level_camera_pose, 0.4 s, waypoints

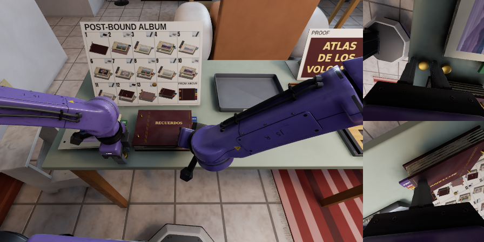R 18 481 298, -22 76 61, -95 -32 5, 0. L -191 531 257, 0 100 0, -1 0 100, 34. Base. Head 4 53. Camera 544, 0 80 60, 100 0 0
R505620325478576561405468505000 L452633314500600500499500600034 B500500500 E500500

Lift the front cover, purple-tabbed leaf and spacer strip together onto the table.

R507614324498584554411474537000 L452628314500600500499500600033
